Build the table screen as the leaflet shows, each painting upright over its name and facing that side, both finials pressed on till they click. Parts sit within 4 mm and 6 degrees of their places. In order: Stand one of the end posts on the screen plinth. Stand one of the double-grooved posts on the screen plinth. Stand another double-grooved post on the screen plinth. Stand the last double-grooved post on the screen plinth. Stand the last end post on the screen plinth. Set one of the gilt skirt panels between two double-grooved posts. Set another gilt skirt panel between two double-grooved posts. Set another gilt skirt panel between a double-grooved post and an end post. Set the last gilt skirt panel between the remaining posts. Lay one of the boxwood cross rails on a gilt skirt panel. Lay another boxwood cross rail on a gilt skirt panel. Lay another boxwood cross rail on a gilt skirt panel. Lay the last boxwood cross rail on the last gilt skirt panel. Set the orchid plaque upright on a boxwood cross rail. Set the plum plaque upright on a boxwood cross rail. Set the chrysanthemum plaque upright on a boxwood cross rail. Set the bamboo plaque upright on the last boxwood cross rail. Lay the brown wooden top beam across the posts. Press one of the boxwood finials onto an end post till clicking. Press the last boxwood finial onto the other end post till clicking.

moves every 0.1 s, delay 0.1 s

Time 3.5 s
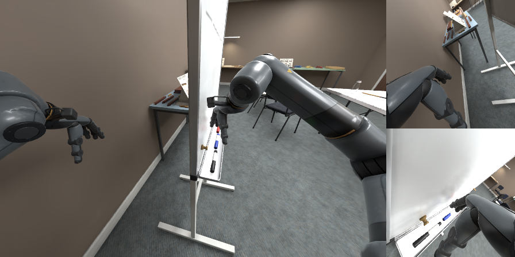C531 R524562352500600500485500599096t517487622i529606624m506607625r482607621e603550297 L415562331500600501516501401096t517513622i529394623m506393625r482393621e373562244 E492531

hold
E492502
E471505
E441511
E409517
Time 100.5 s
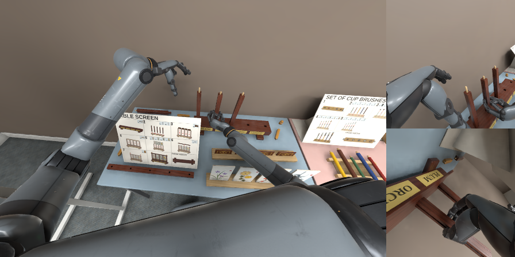C555 R533641376508500600400506508023t517527624i525566624m506565624r486543557e594607253 L485583373546588508462528412096t517513622i529394623m506393625r487460567e410587279 E488555

R499491485t500493500i501507500r500499505 L499499500
R498483481r500499505
R499471482t500499500r500499505e458518455
R500461485t500501500r500499504e450516459
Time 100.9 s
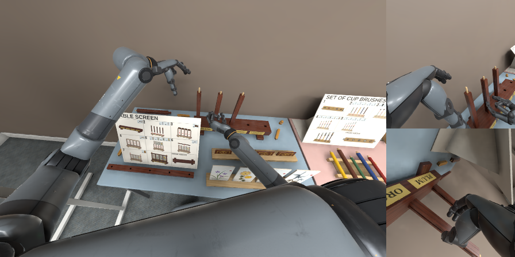C555 R532633369507500600400506507037t517520624i526573624m506573624r487541563e584613238 L485583373546588508462528412096t517513622i529394623m506393625r487460567e410587279 E488555

R501454489501501499500t500501500r500499503e456511472
R501449494r500499502e472506486
R501450503502499499500e486504503
R501452512503497499500
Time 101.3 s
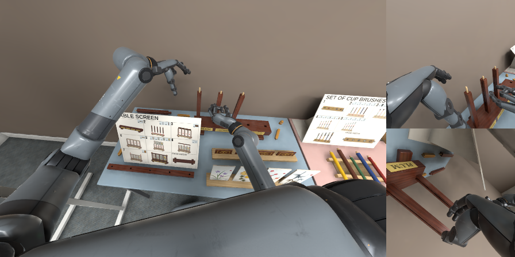C555 R533612366507498600401507507036t517520624i526573624m506573624r487540566e571616231 L485583374546588509462528412096t517513622i529394623m506393625r487460567e410587279 E488555

R501455522505496499500
R502459530507495499500
R507467535506495499500e524496546
R514476538504496499500e525492544
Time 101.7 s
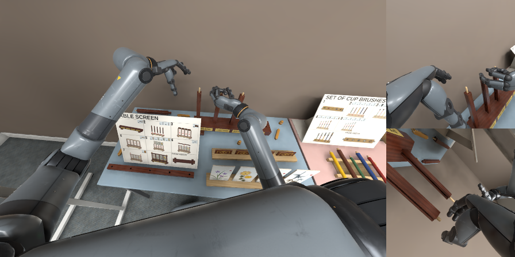C555 R534594379500490600400509501036t517521624i526573624m506573624r487540567e577616248 L485583373546588509462528412096t517513622i529394623m506393625r487460567e410587279 E488555

R523484536e524489537
R530489530500501500500
R530488518496504501500
R525485506493506502500
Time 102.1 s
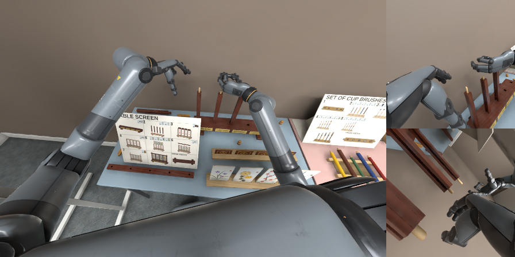C555 R546588392501491600400509502036t517521624i526573624m506573624r487540567e585612260 L485583373546588509462528412096t517513622i529394623m506393625r487460567e410587279 E488555

R516484498493506502500
R509487495494505502500
R505492496
hold
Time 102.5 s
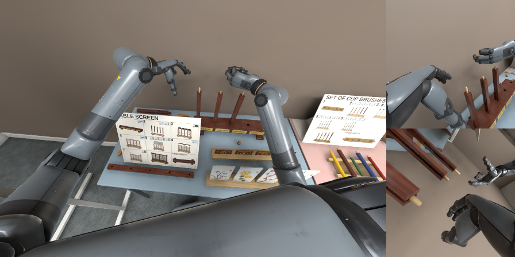C555 R551583391508500600401506508036t517521624i526573624m506573624r487540567e582613262 L485583373546588509462528412096t517513622i529394623m506393625r487460567e410587279 E488555

hold
hold
L500500500
B501500495
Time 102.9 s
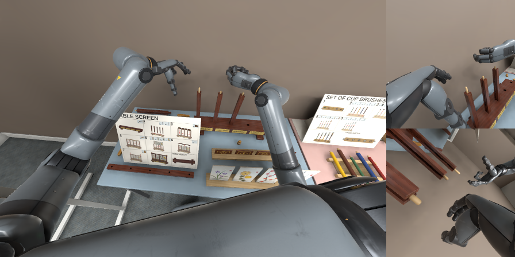C555 R551583391508500600401506508036t517521624i526573624m506573624r487540567e582613261 L485583374546588508462528412096t517513622i529394623m506393625r487460567e410587279 E488555

B502500486
B503500474
R502501500500501500500 L502500501500501501500 B504500464
L503500500 B506500456
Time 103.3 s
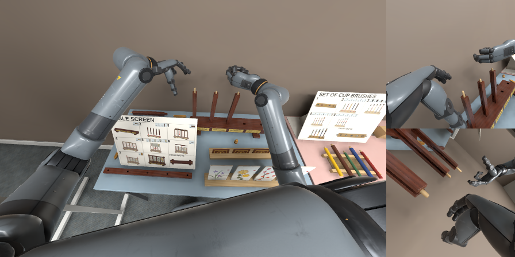C555 R552583391509499600401506509036t517521624i526573624m506573624r487540567e582613261 L485583374546589508461528412096t517513622i529394623m506393625r487460567e410587280 E488555

B507500448
R501500500 B507500441
B508499435
B509499430
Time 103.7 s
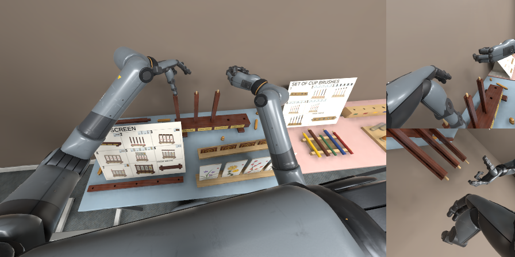C555 R552583391509500600401506509036t517521624i526573624m506573624r487540567e582613261 L485583374545589508461528412096t517513622i529394623m506393625r487460567e410586280 E488555

L502500500 B509499427
R501500500 B510499424
B510499422
B510499421
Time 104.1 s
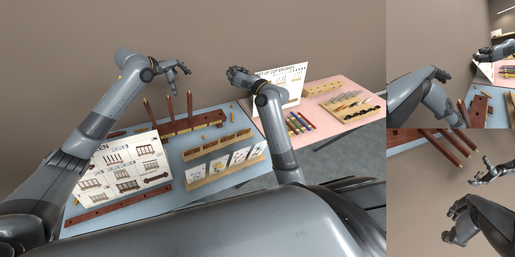C555 R552583391509500600401506509036t517521624i526573624m506573624r487540567e582613261 L485583374545589508461528412096t517513622i529394623m506393625r487460567e410586280 E488555

B510499423
B510499425
B509499430
B508499434
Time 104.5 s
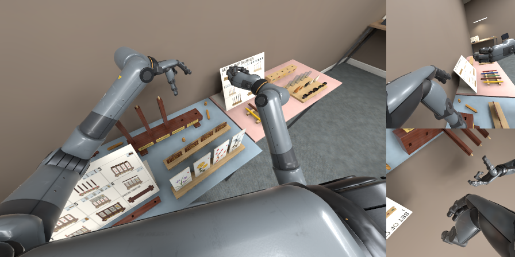C555 R552583391509500600401506509036t517521624i526573624m506573624r487540567e582613261 L485583373545589508461528412096t517513622i529394623m506393625r487460567e410586279 E488555

B507499441
R499499499 L499499499 B507499447
B506499455
B504499464
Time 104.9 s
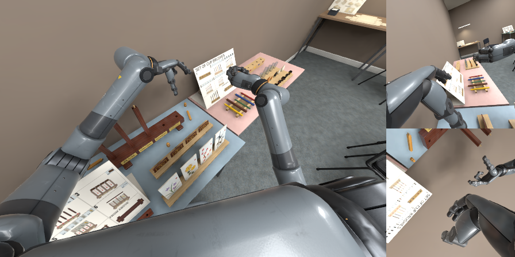C555 R552583391509500600401506509036t517521624i526573624m506573624r487540567e582613261 L485583374545589508461528412096t517513622i529394623m506393625r487460567e410586280 E488555

L498500500 B503499474
R498499499 B502499483
R497499500 L498499499
hold
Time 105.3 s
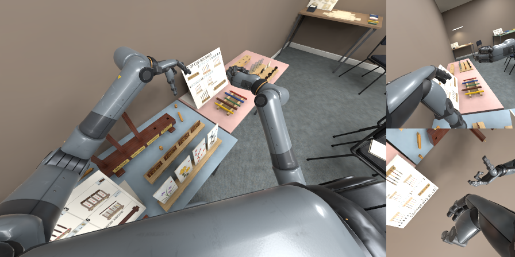C555 R551583391509500600401506509036t517521624i526573624m506573624r487540567e581613261 L485583374545589508461528412096t517513622i529394623m506393625r487460567e410586280 E488555

hold
hold
hold
hold
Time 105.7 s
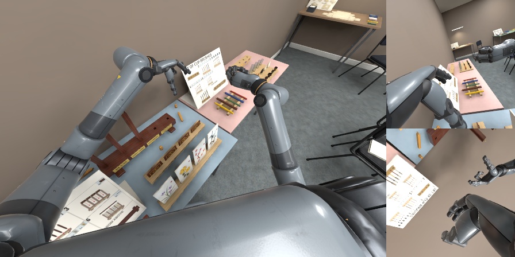C555 R551583391509500600401506509036t517521624i526573624m506573624r487540567e582613262 L485583374545589508461528412096t517513622i529394623m506393625r487460567e410586280 E488555

Le495495500 B500500500
Le485485501
Le478475502
Le477471502
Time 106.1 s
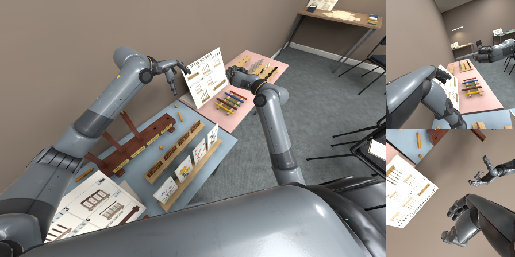C555 R551583391509500600401506509036t517521624i526573624m506573624r487540567e581613261 L485583374545589508461528412096t517513622i529394623m506393625r487460567e404580280 E488555

Le480470502
Le484472502
L500500500
hold
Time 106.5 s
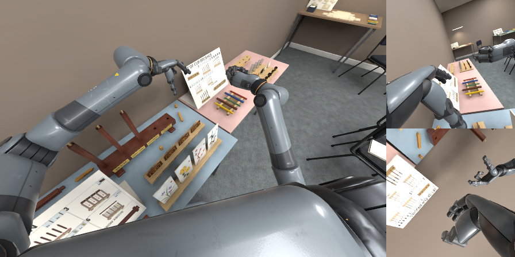C555 R551583391509500600401506509036t517521624i526573624m506573624r487540567e581613261 L485583374545589508461528412096t517513622i529394623m506393625r487460567e398570281 E488555

hold
L494501495499500501500t500499500i500501500m500501500
L488501490497500503500t500496501i500502500m500502500
L478502482495500504500t500483504i499508503m500510501r500500498
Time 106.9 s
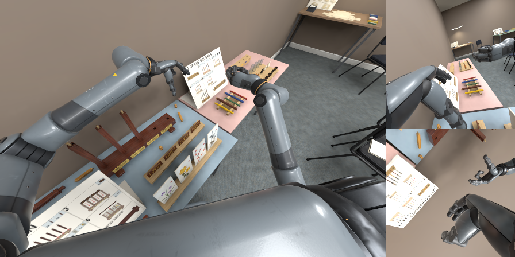C555 R551583391509500600401506509036t517521624i526573624m506573624r487540567e581613261 L482583371543590506460525412096t517512622i529396624m506394625r487460567e396569279 E488555

L470503475493501505500t500494502i499506501m500504500r500499500e477486482
L463503470491500506500t500497501m500504500e475484478
L459503468489499507500t500499500i500502500m500501500r500499500
L457502469488497507500t500486502i500507501m500508500r500500497
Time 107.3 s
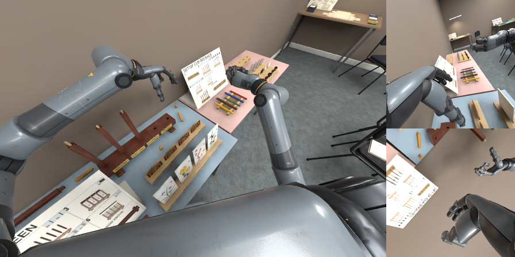C555 R551583391509499600401506509036t517521624i526573624m506573624r487540567e582613261 L469585360537593497459513410087t517504624i528402625m506400625r487459567e388565272 E488555

L455501471488495506500t500501499i500504500m500504500r500501500
L454500472488492505500t500501498m500504499
L453499473488491504500t500505498i500501499m500504500
L452498474488490504500t500499499i500503499m500505500
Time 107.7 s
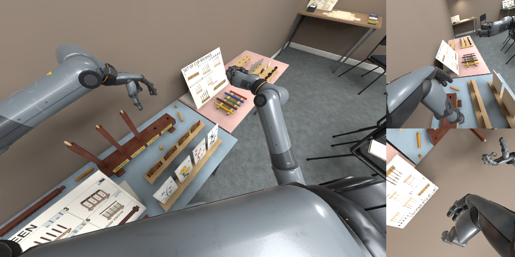C555 R551583391509499600401506509036t517521624i526573624m506573624r487540567e581613261 L446585346530594483470492405078t517501624i528407625m506406624r487460566e377556255 E488555

L452498474488490505500t500496500i500504500m500505500
L452499474488490505500t500495500i500505500m500505500e490476470
L452499474488490504500t500495500i499506500m500505500e492475470
L453500473489490504500t500496500m500505500e495474469
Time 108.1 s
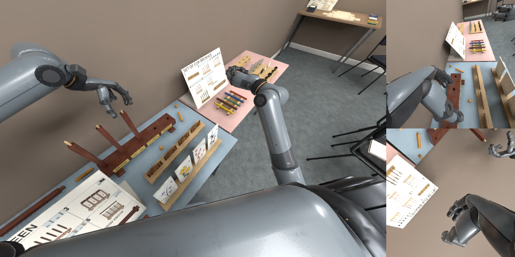C555 R551583391509499600401506509036t517521624i526573624m506573624r487540567e582613261 L425585333528591471486474404067t517496624i527413625m506412625r487460567e372546241 E488555

L453501473490491504500t500496500i500505500m500505500
L454504472492491504500t500496500i500504500m500505500
L455508472495491504500t500496500i500505500m500505500
L457513471498492505500t500496500i500505500m500505500
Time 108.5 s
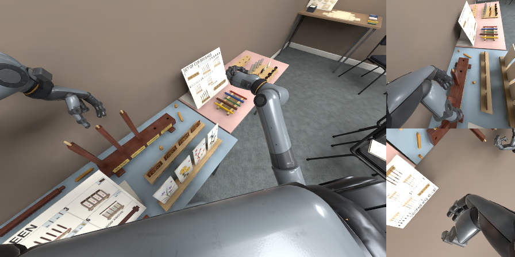C555 R551583391509499600401506509036t517521624i526573624m506573624r487540567e582613261 L408586322528589465500464407058t517492624i527418625m506418625r487460567e372537230 E488555

L459517470500493505500t500496500i500505500m500504500
L460519469502493504500t500496500m500503500
L459520469503492504500t500496500
L459520469503492504500t500496500
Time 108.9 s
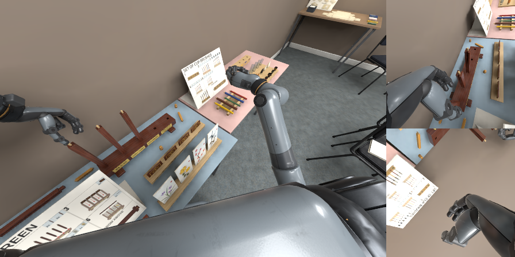C555 R551583391509499600401506509036t517521624i526573624m506573624r487540567e581613262 L387595307526592470515466407048t517487624i526423625m506423625r487460567e381513214 E488555

L459519469502492504500t500494499i500503499m500503499r500500499
L459520469502493505500t500489499i500506500m500506499r500500497
L459520469503493505500t500499500i500500501m500501500r500499500
L459520469503492504500i500497501m500497501r500500501
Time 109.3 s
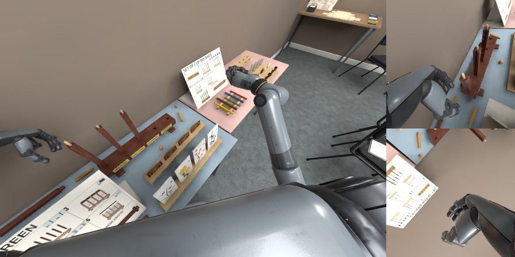C555 R551583391509499600401506509036t517521624i526573624m506573624r487540567e581613261 L369604294523595477527471408036t517479623i526427625m506427624r487460565e388504210 E488555

L460520469502492504500
L460520469502493505500m500498500r500500501
L459520469503493505500
L460520469503492504500
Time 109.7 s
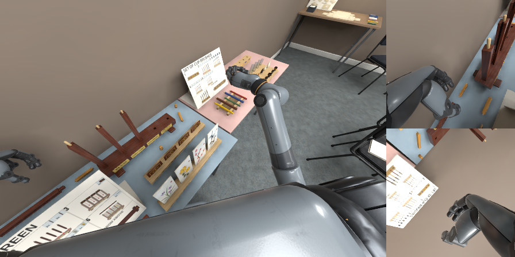C555 R551583391509500600401506509036t517521624i526573624m506573624r487540567e581613261 L350613280519597483539477411044t517483623i526423625m506423625r487460567e388504209 E488555

L461521470503492504500
L463525471503492506500
L466529471504491507500
L470534472505490507500
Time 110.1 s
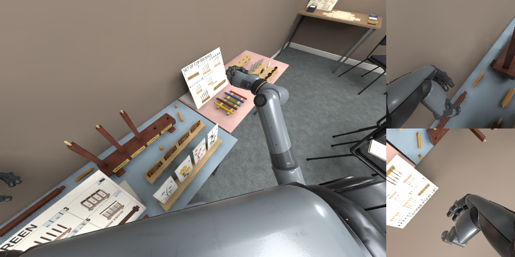C555 R551583391509499600401506509036t517521624i526573624m506573624r487540567e582613262 L336622269514598490550484415044t517483623i526423625m506423624r487460567e386508209 E488555

L473538473506489508500
L474540473507489509500
L474541473507489510500
L475540475506489509500
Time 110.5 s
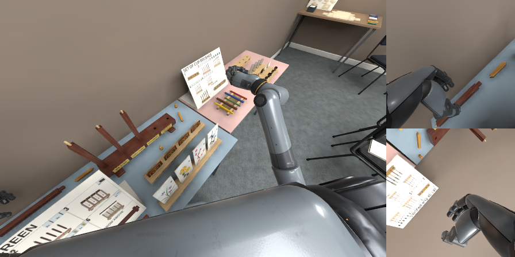C555 R551583391509500600401506509036t517521624i526573624m506573624r487540567e581613262 L323639257503600501565499424044t517483623i526423625m506423624r487460567e380517211 E488555

L476540478505490508500
L480536486504492506500
L484530493503495504500
L490522498502497503500
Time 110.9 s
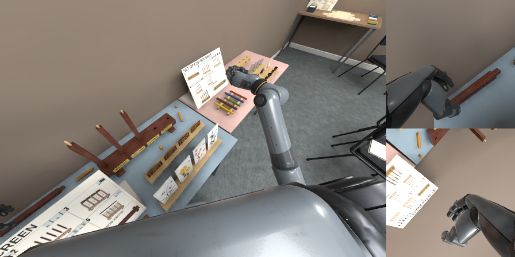C555 R551583391509500600401506509036t517521624i526573624m506573624r487540567e582613262 L312657249492599508574511434044t517483623i526423625m506423624r487460567e374535214 E488555

L495514502
hold
L500501502
hold
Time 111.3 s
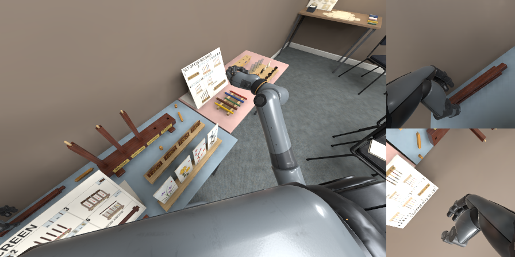C555 R551583391509500600401506509036t517521624i526573624m506573624r487540567e581613261 L310661250490599508575513435044t517483623i526423625m506423624r487460567e373539215 E488555

hold
L499503501
L498506502
L496511504
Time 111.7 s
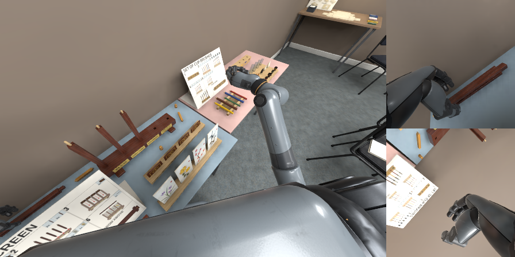C555 R551583391509500600401506509036t517521624i526573624m506573624r487540567e581613262 L310662250490599508575513435044t517483623i526423625m506423624r487460567e372541215 E488555

L495515506
L495516505
L496515504t500497500i500504499m500503500
L498513502t500495500i499506499m500505500
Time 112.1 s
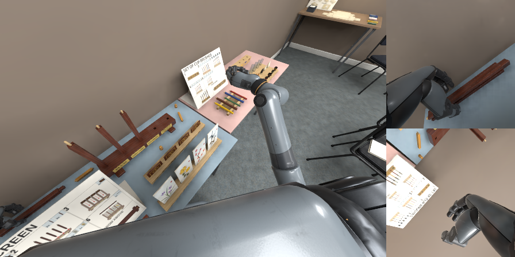C555 R551583391509500600401506509036t517521624i526573624m506573624r487540567e582613261 L308669252491599508575513435043t517483623i526424625m506424624r487460567e372549216 E488555

L499511501
L500508500t500496500i500504500m500505500
L500505500t500496500i500504500m500505500
Lm500505500
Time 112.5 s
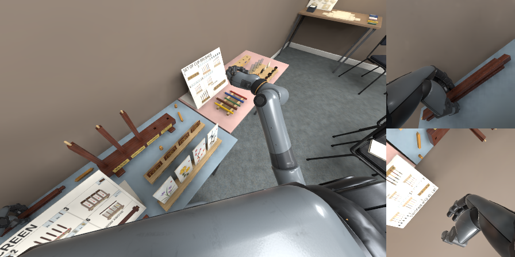C555 R551583391509499600401506509036t517521624i526573624m506573624r487540567e581613262 L307672253490599508575513435033t517479623i526429624m506429624r487460567e372552217 E488555

Lt499496500i500504500m500505500
Lt500496500i500503500m500505500
Lt500495500i500504500m500505500
Lt500495500i500504500m500505500
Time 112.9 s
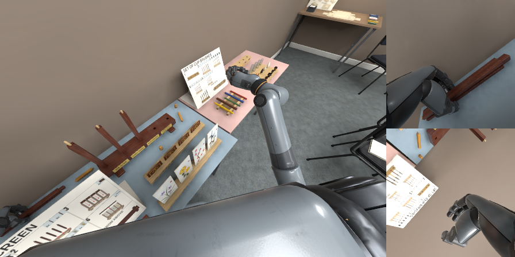C555 R551583391509499600401506509036t517521624i526573624m506573624r487540567e581613262 L307672253491599508575512435026t517477624i525434624m506435625r487460567e371552217 E488555

Lt500494500i500504500m500505500
Lt500495500i500504500m500505500
Lt500499500i500504501m500500499
Li500504500m500499499
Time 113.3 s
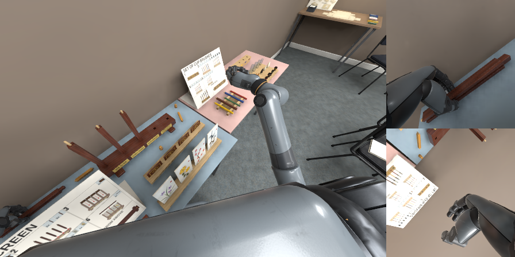C555 R551583391509499600401506509036t517521624i526573624m506573624r487540567e581613262 L307672253490599508575513435019t517474624i525438625m506439625r487460567e371552217 E488555

Lt501485496i500504498m500507497r500500499
L500501500t503472491i499510496m500514495r500500497
L500496500t504462484i499515493m500518492
L499486500t504465485r500500497
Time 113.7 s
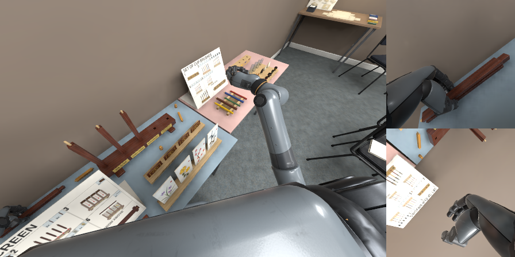C555 R551583391509500600401506509036t517521624i526573624m506573624r487540567e582613262 L307671253491599508575512435015t517471623i525439624m506440624r487460564e372551217 E488555

L500478500i499516494r500500497
L501478500t504466486r500500497
L501483500r500500497
L500491500
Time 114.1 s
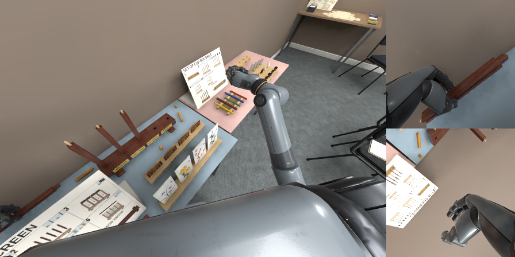C555 R551583391509499600401506509036t517521624i526573624m506573624r487540567e581613262 L307663253490599508575513435015t517471623i525439624m506440624r487460561e372543216 E488555

Lr500500497
hold
hold
L501491500m500518491r500499499
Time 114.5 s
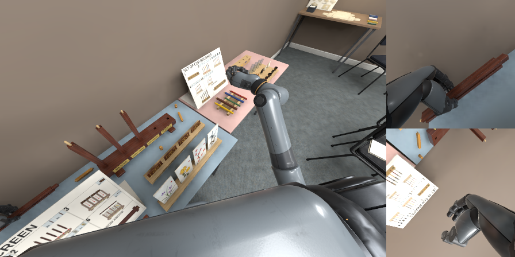C555 R551583391509500600401506509036t517521624i526573624m506573624r487540567e582613262 L307662253490599508575513435015t517471623i525439624m506440624r487460558e372543216 E488555

L502482500
L505471502499501499500
L510462505498502497500r500499499
L517456509497503495500
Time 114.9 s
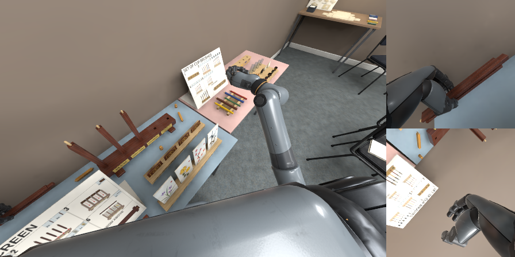C555 R551583391509499600401506509036t517521624i526573624m506573624r487540567e582613262 L309653253491599507574511434015t517471623i525439624m506440624r487459557e373536215 E488555

L523453511496503494500
L526452513496504493500
L529453515495505492500
L530454515495505492500
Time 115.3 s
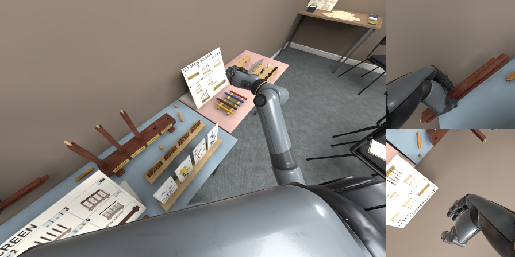C555 R551583391509499600401506509036t517521624i526573624m506573624r487540567e581614262 L321630259501600501571500429015t517471623i525439624m506440624r487458557e382511215 E488555

L530455515495505492500e526462502
L528454515495504492500e527469491
L528454514495504492500e526476483
L528454514495504492500e523482477
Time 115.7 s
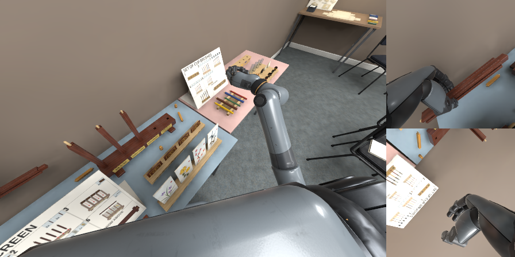C555 R551583391509500600401506509036t517521624i526573624m506573624r487540567e581613261 L334610265512599493565487425015t517471623i525439624m506440624r487458557e394497213 E488555

L528454514495505492500e520489473
L527454514496505493500e517497470
L528455514496505493500e512504470
L531459516494507494500e505508475
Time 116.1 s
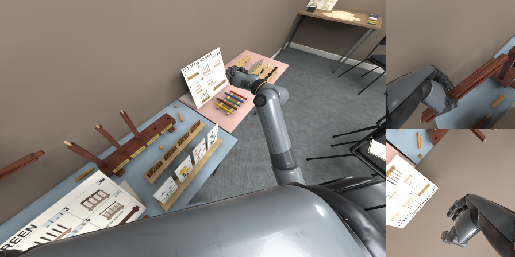C555 R551583391509500600401506509036t517521624i526573624m506573624r487540567e581613261 L347590271521597485558476422015t517471623i525439624m506440624r487458557e402494201 E488555

L534465520492509497500e498512481
L538474525490514501500e489517489
L542484529488518504500e482516501
L545490533486521507500e477513515
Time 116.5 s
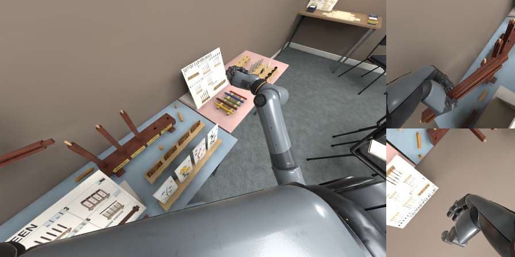C555 R551583391509499600401506509036t517521624i526573624m506573624r487540567e581614262 L363578280515593467542464417015t517471623i525439624m506440624r487458557e399500196 E488555

L547494534485523509500
L548497534486524510500
L547497533486524510500
L542497529487521509500
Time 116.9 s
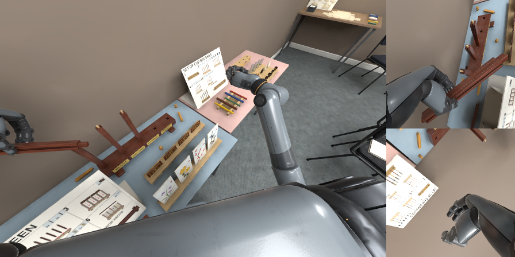C555 R551583391509500600401506509036t517521624i526573624m506573624r487540567e581614262 L383576295485583446519449416015t517471623i525439624m506440624r487458557e383511211 E488555

L537498525489518507500e463567558
L538498526490519507500e479559566
L544498530490522510500e495545576
L549500532493522512500e508526574
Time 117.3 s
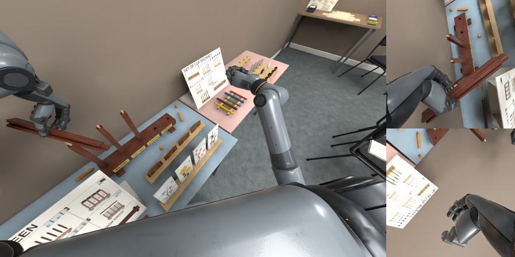C555 R551583391509499600401507509036t517521624i526573624m506573624r487540567e582613262 L397575305462573443504439421015t517471623i525439624m506440624r487458557e373532231 E488555

L549503533499522513500e515505561
L546506532506522514500e518494549
L543508531511521513500e520488541
L541510531514521512500e521487536
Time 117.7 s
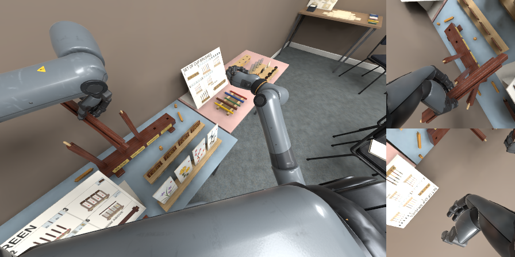C555 R551583391509500600401506509036t517521624i526573624m506573624r487540567e581613261 L418576322428560466489441420015t517471623i525439624m506440624r487458557e380536264 E488555

L541511532515521513500e523490535
L541512533514522513500e525499534
L541513534514522512500e525506531
L540513533515521512500
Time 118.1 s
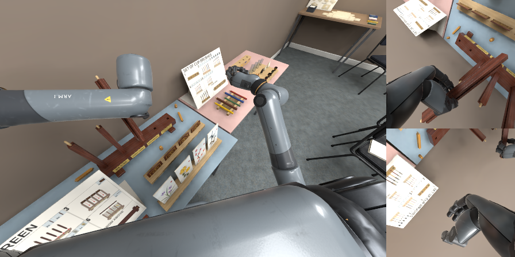C555 R551583391509500600401506509036t517521624i526573624m506573624r487540567e581613261 L434580337413548499476454415015t517471623i525439624m506440624r487458557e388534276 E488555

L536514532515521512500
L529519530515521511500
L517527528515519508500
L503535524516518505500
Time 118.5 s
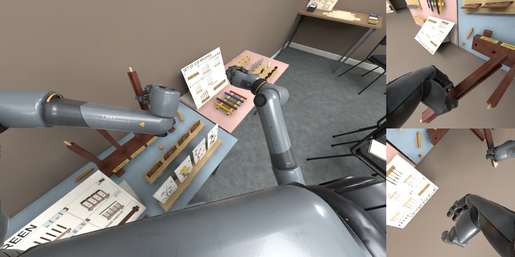C555 R551583391509500600401506509036t517521624i526573624m506573624r487540567e581613262 L449587354411525539455469416015t517471623i525439624m506440624r487458557e400540289 E488555

L489543520517517502500t505467486i499517493r500499500
L481549517517515500500
L477551515516514500500
L480548512513513500500
